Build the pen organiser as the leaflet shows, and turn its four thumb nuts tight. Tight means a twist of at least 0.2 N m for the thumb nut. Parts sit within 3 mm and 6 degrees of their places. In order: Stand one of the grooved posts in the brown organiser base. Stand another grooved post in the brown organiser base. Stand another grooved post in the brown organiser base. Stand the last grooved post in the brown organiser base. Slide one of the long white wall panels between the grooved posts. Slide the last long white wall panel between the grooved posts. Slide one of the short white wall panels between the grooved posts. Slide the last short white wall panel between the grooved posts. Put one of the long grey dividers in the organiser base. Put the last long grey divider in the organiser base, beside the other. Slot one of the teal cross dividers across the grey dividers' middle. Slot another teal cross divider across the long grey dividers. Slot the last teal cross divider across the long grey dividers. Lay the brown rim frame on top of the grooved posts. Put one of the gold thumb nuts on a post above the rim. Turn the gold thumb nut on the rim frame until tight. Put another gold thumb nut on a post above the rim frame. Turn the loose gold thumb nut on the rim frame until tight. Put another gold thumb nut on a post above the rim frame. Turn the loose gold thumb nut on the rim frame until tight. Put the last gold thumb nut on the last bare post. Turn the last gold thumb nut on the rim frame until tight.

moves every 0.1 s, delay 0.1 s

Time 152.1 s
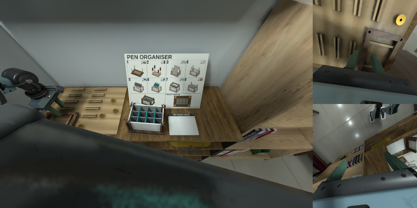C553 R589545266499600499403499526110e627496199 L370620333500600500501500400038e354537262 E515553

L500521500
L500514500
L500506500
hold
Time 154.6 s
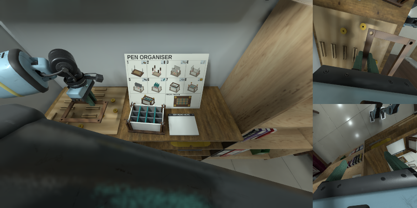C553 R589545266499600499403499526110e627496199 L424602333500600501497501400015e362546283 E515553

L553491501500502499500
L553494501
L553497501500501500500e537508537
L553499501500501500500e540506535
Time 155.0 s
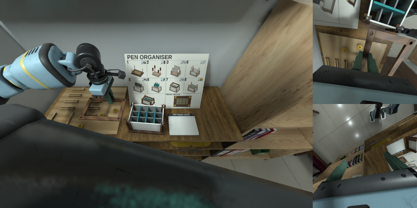C553 R589545266499600499403500526110e627496199 L447598334500600501495501400015e375551300 E515553

L553500501
L553500500500501500500
L553501500500502500500
L552501501
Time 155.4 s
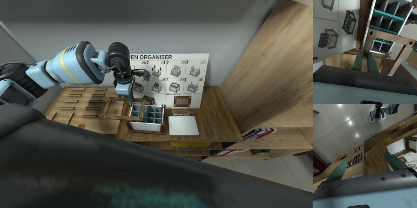C553 R589545266499600499403500526110e627496199 L471598334500600500493500400015e394554314 E515553

L549502501
L543504500501501499500
L527508500
L511511500
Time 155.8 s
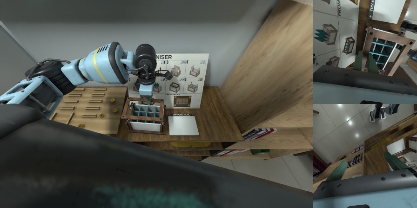C553 R589545266499600499403499526110e626496199 L491600334500600501492501400015e414556322 E515553

L502508500
L500503500
L500501500
hold
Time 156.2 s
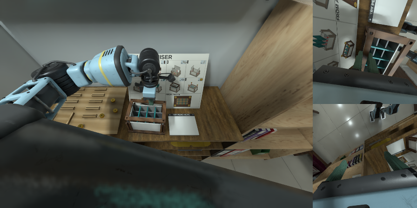C553 R589545266499600499403499526110e627496199 L492603334501600501492501400015e417558322 E515553

hold
hold
L499502500
L499505500
L499506500
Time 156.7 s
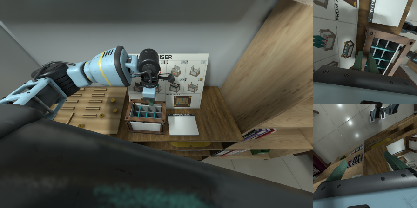C553 R589545266499600499403499526110e627496199 L492603334501600501492501400015e416558322 E515553

L499505500
hold
hold
hold
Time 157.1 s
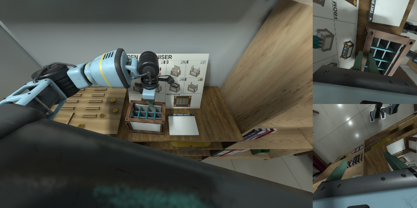C553 R589545266499600499403499526110e627496199 L492605334501600501492501400015e416559322 E515553

L500504500
L500508500
L500509500
L500507500500500500514
L500505500
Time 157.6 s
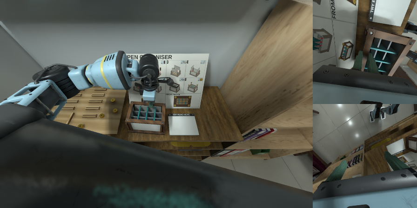C553 R589545266499600499403499526110e627496199 L492608334500600501492501400015e416561322 E515553

hold
hold
L500499499
L500494499
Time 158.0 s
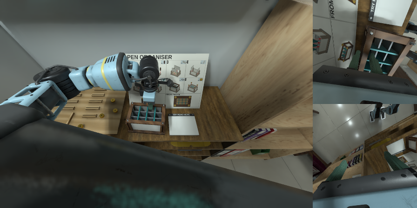C553 R589545266499600499403499526110e627496199 L492609334500600501492501400029e416561322 E515553

L499488500500500500519
L492479502500498500500
L482475502500496500500
L468482503500494500500
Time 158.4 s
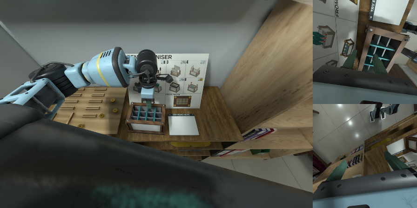C553 R589545266499600499403499526110e626496199 L489602335501600501494501400048e414559322 E515553

L457494504499491501500
L452502504499489501500e458494483
L452507504500489500500
L454513504500489500500
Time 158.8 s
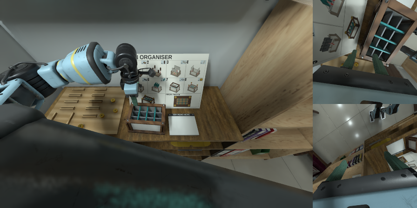C553 R589546266499600499403499526110e627496199 L471600336500600501508501400048e399556317 E515553

L455518503499489500500
L458522503499490500500
L460525504500490501500
L463525504500491501500
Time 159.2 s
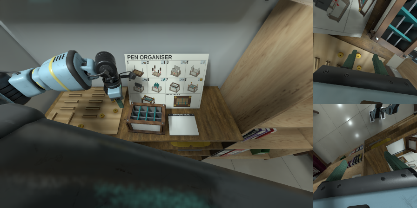C553 R589546266499600499403499526110e627496199 L451609338500600500524500403048e383556306 E515553

L468522503500492500500
L477516502500494500500
L486509500500496500500
L494504500
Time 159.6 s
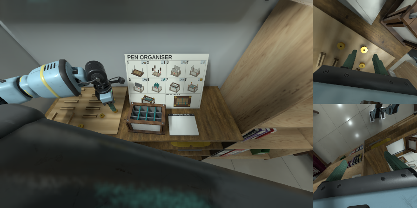C553 R589546266499600499403499526110e627496199 L439617339500600500534500406048e375556298 E515553

L499502500
hold
hold
hold
L500502500500502500500
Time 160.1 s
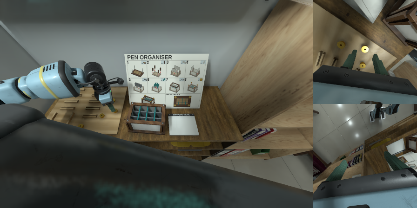C553 R589546266499600499403499526110e627496199 L438618339500600500535500406048e374556297 E515553

L500504500500505500500
L500508500500509500500
L501512500500512500500
L501517500500510500500
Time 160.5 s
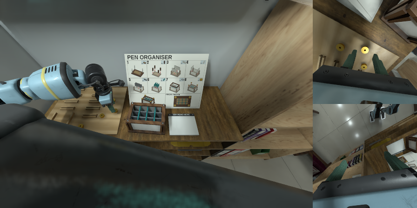C553 R589546266499600499403499526110e627496199 L438621339500600500525500403048e374557297 E515553

L500520500500506500500
L500518500
L500513500
L500507499
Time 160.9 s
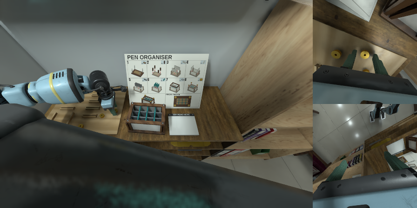C553 R589546266499600499403499526110e627496199 L438628339500600500518500402048e375560298 E515553

hold
L500500500
L500500500500500500460
L500500500500500500460
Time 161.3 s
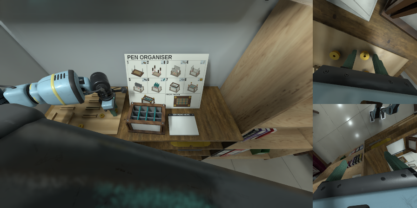C553 R589546266499600499403499526110e627496199 L438630339500600500518500402048e375561297 E515553

L500500500500500500460
L500500500500500500469
hold
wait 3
L500493500
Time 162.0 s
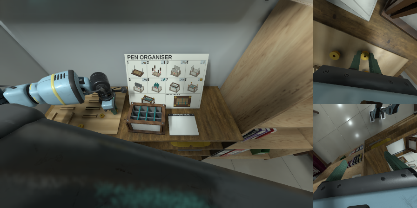C553 R589546266499600499403499526110e627496199 L438629339500600500518500402024e375561297 E515553

L501486499500499500500
L504482497500495500500
L506481495500490500500
L507482493500485500500e499492502
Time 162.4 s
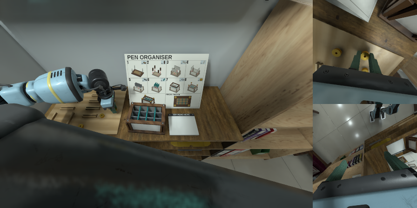C553 R589546266499600499403499526110e627496199 L439625338500600500521500402024e375559297 E515553

L508485491500483500500
L509486491500482500500
L510486490500481500500
L510487490500482500500
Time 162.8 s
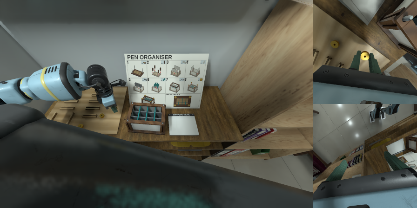C553 R589546266499600499403499526110e627496199 L443617335500600500544500410024e375557298 E515553

L510487490500482500500
L510487491500482500500
L510487491500482500500
L509487490500481500500
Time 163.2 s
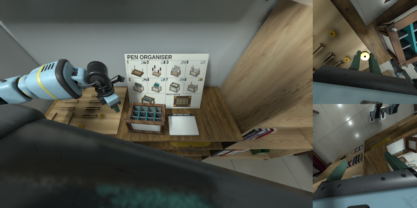C553 R589545266499600499403499526110e627496199 L447611330500600501568500426024e376556300 E515553

L509487490500481500500
L510487490499482500500
L510487490499482500500
L510486491500481500500
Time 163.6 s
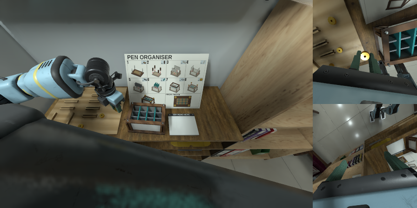C553 R589545266499600499403499526110e627496199 L451606326500600500586500448024e378556302 E515553

L510487490500482501500
L510488490500482501500
L510488490500481500500e507495507
L510489489500481500500
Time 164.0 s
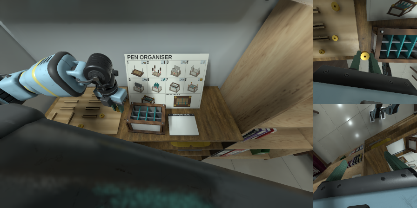C553 R589546266499600499403499526110e627496199 L456600321500600500597500475024e381556305 E515553

L511491489500482500500
L512494488500482500500
L512497487500482500500
L511499488500483500500
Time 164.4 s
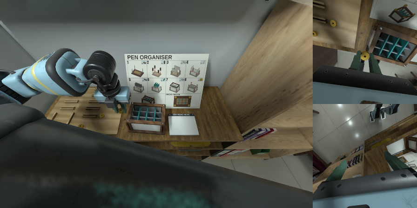C553 R589546266499600499403499526110e627496200 L461596316500600501600500503024e385555308 E515553

L510501489500485500500
L508504493500490500500
L505506496500495500500
L502505498
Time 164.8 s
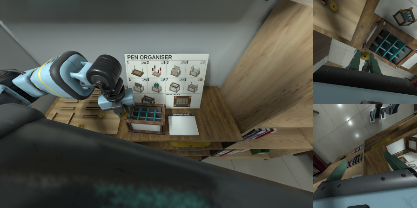C553 R589546266499600499403499526110e627496199 L465597312500600501597500524024e389557311 E515553

hold
L500501500
hold
hold
hold
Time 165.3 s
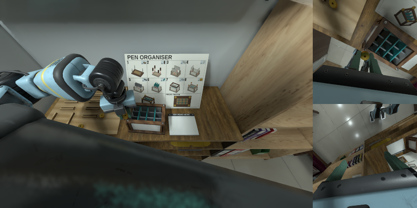C553 R589546266499600499403499526110e627496199 L465598311500600501597500526024e390558311 E515553

L500505500
L500509500
L500511500
L500510500
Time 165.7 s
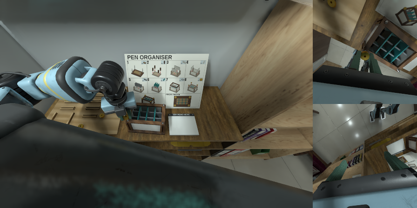C553 R589546266499600499403499526110e627496199 L465601311500600501597500526024e390559311 E515553

L500508500
L500506500500500499500
hold
hold
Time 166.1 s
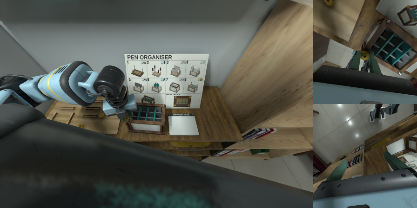C553 R589546266499600499403499526110e627496199 L466604312501600501597499526024e389561310 E515553

hold
L500501500
L500503500
L500504500
L500504500500503500500
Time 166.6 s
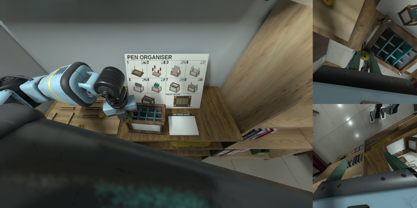C553 R589546266499600499403499526110e627496199 L466605312501600501597499526023e389561309 E515553

L500502500500522500500
L500501500500542501500e500494503
L500500500500551501500
L500500500500553500500
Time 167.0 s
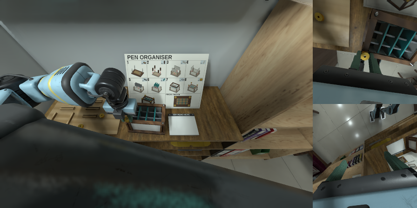C553 R589546266499600499403499526110e627496199 L466606311501600500599499483023e389560310 E515553

L500500500500553500500
L500500500500553500500
L500500500500553500500
L500500500500553500500e499494501
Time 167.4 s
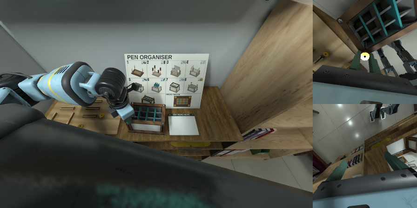C553 R589545266499600499403499526110e627496199 L466606311500600500556500417023e389559310 E515553

L500500500500553499500
L500500500500553499500
L500500500500553499500
L500500500500553499500
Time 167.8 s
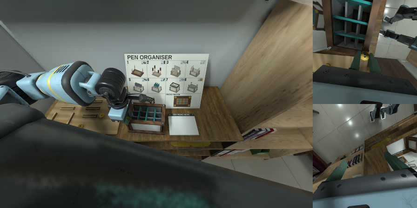C553 R589546266499600499403499526110e627496199 L466606312500600500479500402023e388557310 E515553

L500500500500553499500e499494501
L500500500500553499500
L500500500500553499500
L500500499501553499500
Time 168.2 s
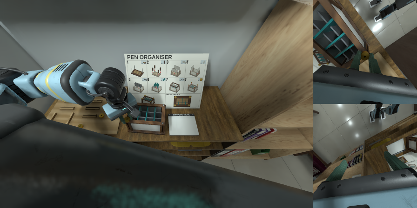C553 R589545266499600499403499526110e627496199 L465606311501600500415501448023e388555310 E515553

L500500499501552499500
L500500499500552499500e500495500
L500500499500553500500
L499500499500553500500
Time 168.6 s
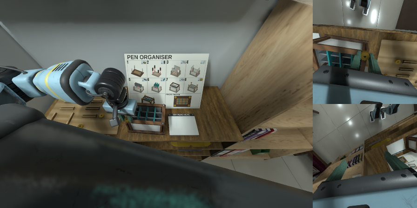C553 R589545266499600499403499526110e627496199 L466606311501600501403501525023e388554311 E515553

L499500499500553499500
L499500499500551500500
L499500499500542500500e501495501
L499500499500530500512
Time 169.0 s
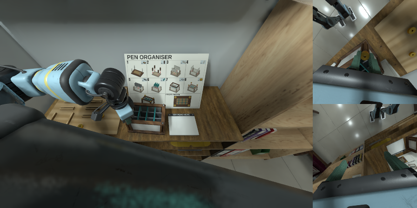C553 R589545266499600499403499526110e627496199 L466606311501600501448500586023e388553311 E515553

L499500500500515501500
L499500500500498500500
L500500500500475500500
L501500500500456500500
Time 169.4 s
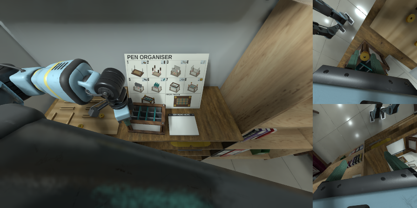C553 R589545266499600499403499526110e627496199 L465606311501600500458500591035e388552311 E515553

L501500500500449500500
L500500500500447500500e500501500
L500499500500447500500
L500499500500447500500
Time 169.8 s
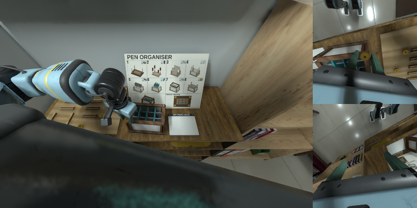C553 R589545266499600499403499526110e627496199 L466605311501600501407501535035e388553311 E515553

L500500500499447500500
L500500500499447500500
L500500500500447500500e501501500
L500500500500447501500
